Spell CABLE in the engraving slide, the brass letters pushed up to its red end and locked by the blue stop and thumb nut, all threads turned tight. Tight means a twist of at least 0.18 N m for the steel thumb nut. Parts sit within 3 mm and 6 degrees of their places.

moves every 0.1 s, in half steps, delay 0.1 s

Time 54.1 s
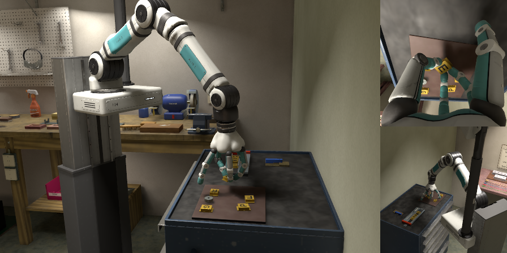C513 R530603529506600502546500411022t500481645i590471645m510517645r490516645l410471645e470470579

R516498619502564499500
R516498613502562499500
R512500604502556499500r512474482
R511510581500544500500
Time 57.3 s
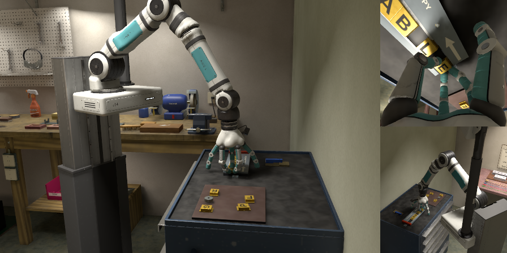C513 R536612564506600499483500401025t500479646i588471645m512517645r489517646l410471645e478467593

R497500503m500501500r499500500
Rt500500499r499500499
R496496501t500498500i503499499m502502500r498502500l497499499
R498492501508502504500t500497500r497502500
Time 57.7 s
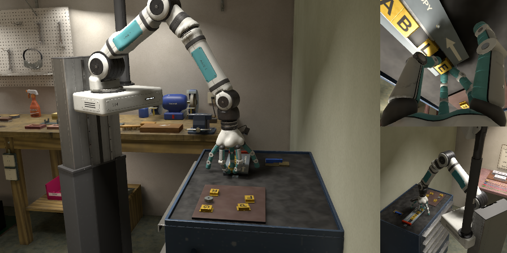C513 R536612564506600499484500401028t500478645i589471645m512519646r489518645l410471645e478467593

R499488503515504507500
R503486508525504504500i508498496l493498496
R502488518529502498500i512496493m501500500r499501500l489497493
R503492528520500497500t500499501i513496492m501500501l488496492
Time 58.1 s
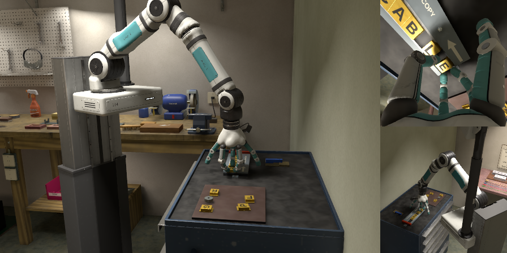C513 R536609567503599515481515403033t500476646i598468641m514520646r486520646l402468641e477469590

R505496539510500499500i511497492m501501501r499501501l489496492
R508498548i508498494l492497494
R506498549t500499500m501500500
R506498547m501500500
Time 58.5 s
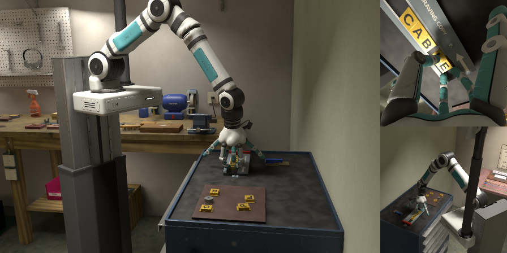C513 R538609576503598519481519404035t500474647i609465632m514521646r485521647l390464632e479468594

R505498545
R506498542l500500499
R504498537
R503498528
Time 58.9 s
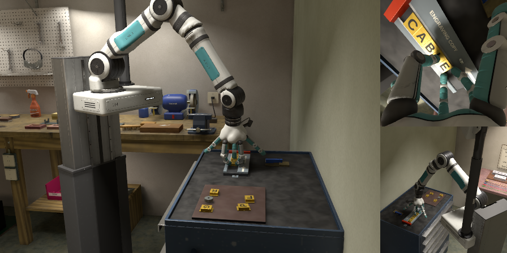C513 R540609585503598519481519404036t500474646i610464632m515521646r485521647l392465634e480467598

R501498521l499500499
Rl499500499
Rl499500499
Rr499498499l499500499
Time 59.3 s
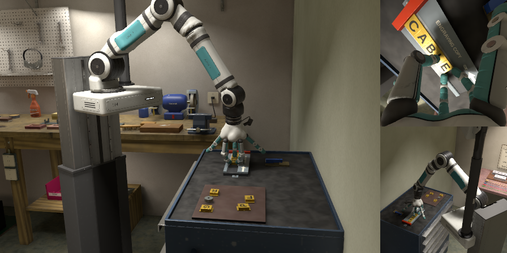C513 R540609588503598519481519404038t500474646i610464632m515523647r485523647l396466637e480467600

hold
Rm501497499r500497499
Rr500497499l496499497
hold
Rr500496499
Rt500501500i503499497m501498500r499498500l492497493
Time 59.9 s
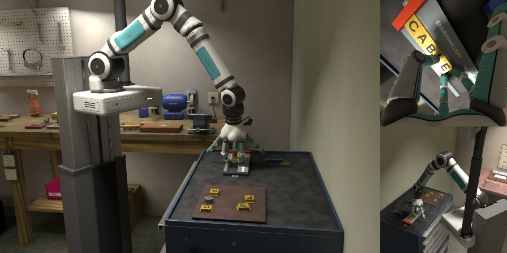C513 R540609588503598519481519404038t500474646i610464632m515523646r485523646l394466635e480467600

R497496499t500502500m501499500r499499500
R496492495t500505498i501500499m498495498r502495498l496498496
R499480496i498501502l500500499
R506468498497498499500t500504498i496501503m497495498r503496498l501500501
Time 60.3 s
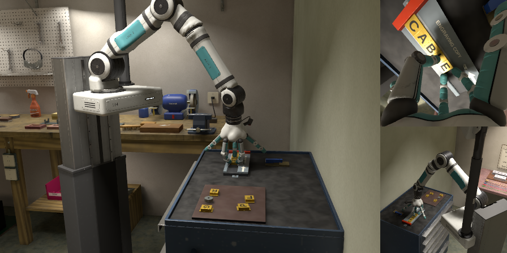C513 R540608587503598519481519404032t500477645i612464630m515520646r485520646l389464631e479466600

R528468503496498499500t500503499i496501504r502497499
R555478506492498503500t500497502i503499497m502502502r499502502l496499496
R585488509489498504500t500497502m501502502r499502502
R608494514486498503500t500510495i500500499m494492496r506492496l499500499
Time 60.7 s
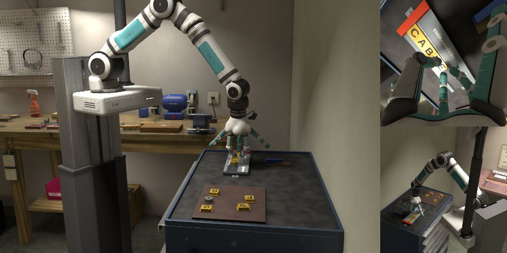C513 R547603588503599516482516403027t500479645i609465632m513518645r487518645l390464632e480466602

R619498514484498501500t500500501i502499498m500500501r500500501l497499497
R615500513484498501500t500502499i501500500m498498499r502498499
R593508512487498500500t500509495i498501502m494492495r506492495l499500499
R566516509491498499500t500497502i501500500m501502501r499502501l497499497
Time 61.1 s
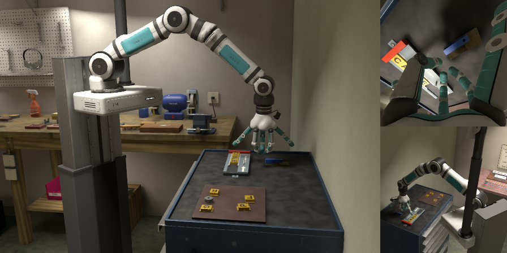C513 R574603591500600504484504401022t500482644i613464629m511516645r489516645l391465633e493484608

R537526504493498498500l497499498
R515528499i502499498l497499498
R502518499l496499496
R500504500m501501501
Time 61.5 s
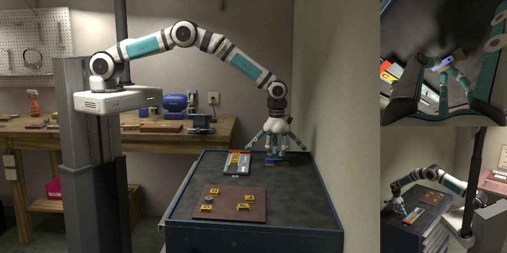C513 R581609591499600500485500401027t500478647i613464629m512517646r488517646l389464631e496492609

hold
Rl497499497
R496498499
hold
hold
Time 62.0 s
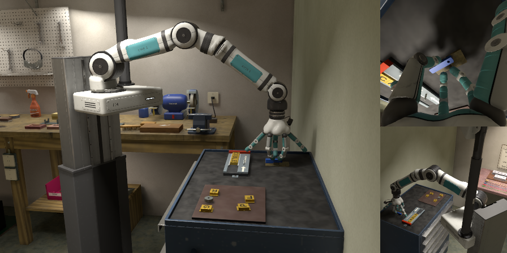C513 R582609591500600500485500401028t500478647i613463629m513518647r487518646l389464631e497492609

hold
R496508499500502500500t500504500m498497500r501498501l498499498
R496518499t500505500m497496500r502497501
R497516499500502500500t500506500m497495500r503496500
R497506499t500505500m497495500r504495500
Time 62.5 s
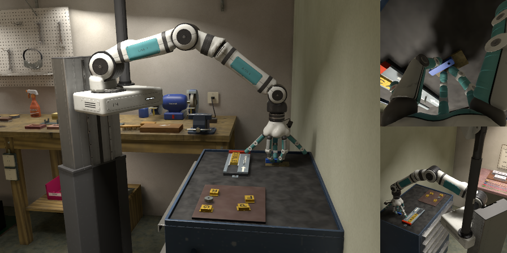C513 R581612591500600500484500401022t500482647i613463629m511516647r488516647l388464630e497493609

Rt500509496i498500502m496493496r505493496l501500500
Rt500516490i494502505m491488491r509487491l504501503
Rt500514491m492489492r507489492l507502506
R497496499i494502505m494491494r505491494l506502505
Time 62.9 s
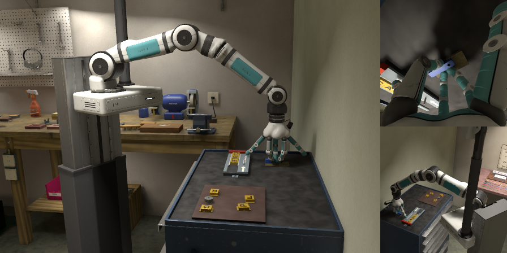C513 R581612591500600500483500401012t500486646i609464632m508512645r492512646l393465634e497494609

R497482499t500515491i494502505m493489493r506489493l504502503
R496468499t500516490i494502505m492488492r507488492l503501502
R487454498t500517490i494502504m492487492
R475452494i494502504
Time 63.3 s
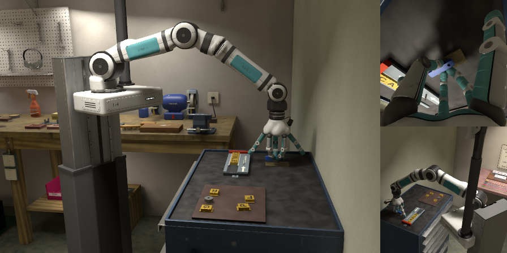C513 R581607591500600500483500401012t500487646i601467639m508512645r492512645l402468642e496490609

R451464485i493502504m493487492
R425482477500502500500t500516490i493502504r507488493l497499498
R400492469t500515491i494502503m494488493
R389496466t500514491i495502503m494489493r506489494
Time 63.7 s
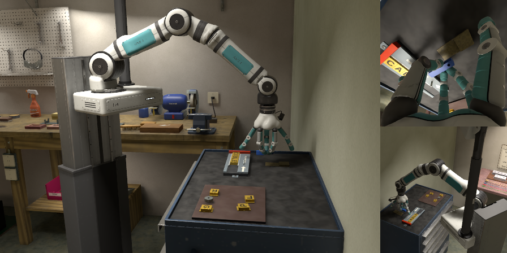C513 R566603586500600500482500402012t500486646i593470643m508512646r492512646l402468641e489476607

R392498468501502502500t500514492i496502502m494489494r505490494
R404500472t500513492m495490494l499500499
R431508479t500512493r504491495
R460512488t500511493i499500500m496491494
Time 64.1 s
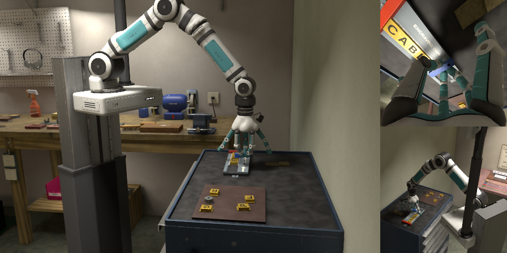C513 R548603581500600500482500402012t500486646i590471645m508512646r492512646l402468641e482467604

R484508495t500511494m496491495r503492495
hold
Rt500512493r504492495
hold
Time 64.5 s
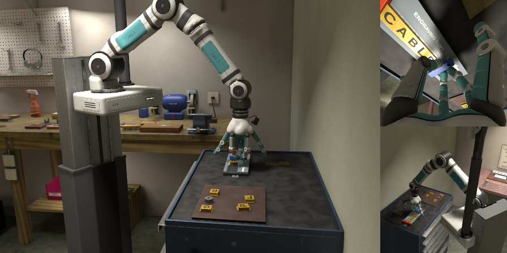C513 R545605580500600500482500402012t500486646i589471645m508512646r492512646l405469643e481466603

hold
Rt500513492m496490494r504491495
hold
hold
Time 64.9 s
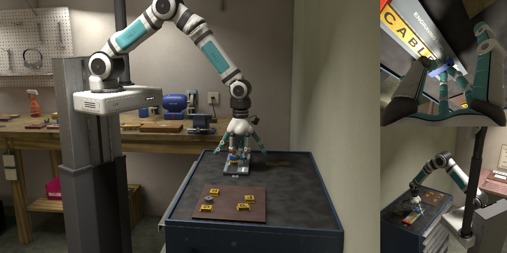C513 R545605580499600500482500402012t500486646i589471645m508512646r492512646l405469643e481466603

R496504499499502498500t500514492m495489494r505490495
R496510499t500515491r505490494
R496514499500502500500
R496516499t500514492r504490494
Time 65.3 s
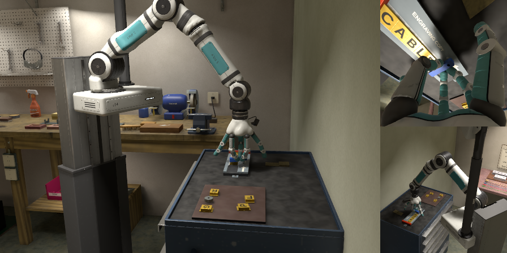C513 R545606580500600500481500402012t500486646i589471645m508511646r492512646l405469643e481467603

R496520499
R496518499
Rt500513492m496491494r503491495
hold
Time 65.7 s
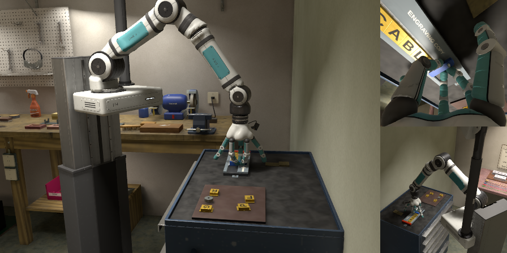C513 R545610580500600500480500402012t500486646i589471645m509511646r492512646l405469643e483469602

Rt500513493m496491495r502491496
Rt500513492r503491495
R498500501t500511494m496492496r502492496l496499498
Rt500504498m499497499r501497499l499500499
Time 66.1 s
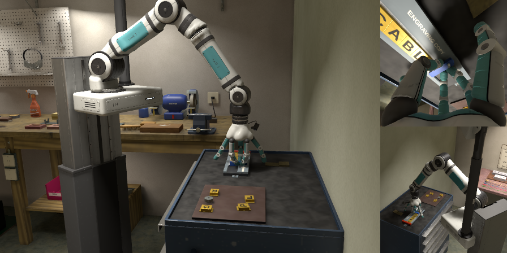C513 R545610580500600500480500402012t500486646i589471645m509511646r492512646l405469643e483469602

Rt500499500m500500499r500500499l501500500
Rr500500499
Rt500499500m501500500r499500500l503501502
Rt500498500m501501500r499500500l501501501
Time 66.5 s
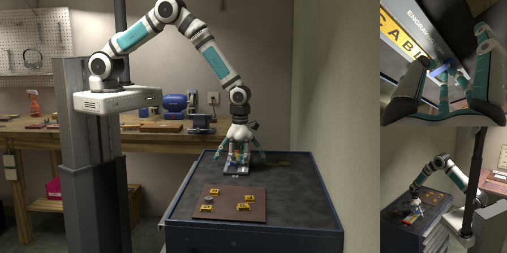C513 R545610580500600500480500402015t500485646i589471645m509513646r492513646l405469643e483469602

Rt500496500i504499498m502503500r497502500l499500500
Rt500491500i511496494m505507500r494506500l491497494
Rt500487501i513496492m507510501r493508501l490496493
R496498499t500488501i513496492m507510501r495506501l488496490
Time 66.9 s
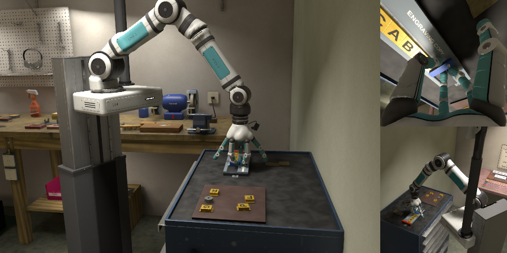C513 R545610580500600500480500402025t500479645i596469642m512516645r488517646l401468641e483470602

Rt500491501i510496493m506508501
Ri508497494m504506501l495498495
Rt500501501i508497493m500500501l492497492
Rt500510497i503499497m495493497r506492496l493498494
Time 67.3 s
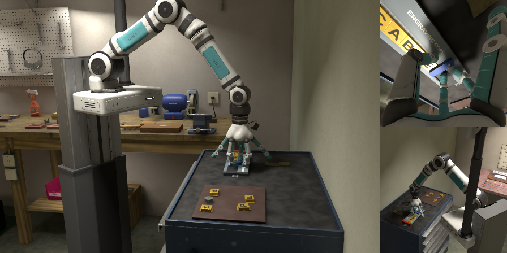C513 R545610580500600500480500402042t500470646i609464632m518524646r485521647l395466636e483469602

Rt500522489i497501503m488484491r512483489l496499497
Rt500529481i494502505m483477484r516477483l501500501
Rt500518490i494502505m489485491r509487491l505501504
Rt500507497i494502505m498496499r505491496l508502506
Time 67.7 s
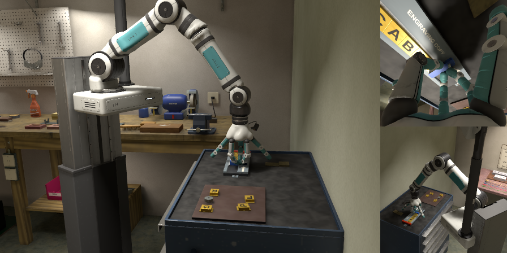C513 R545610580500600500480500402011t500486639i606465634m507511639r493511641l393465634e483470602

Rt500501501i494502504m502500502r501495499l508503506
Rt500496502i494502504m505505504r498499501l507503505
Rt500491504i494502504m507509505r495503503l506502504
R498496501t500491504i493502504r495504503l501500500
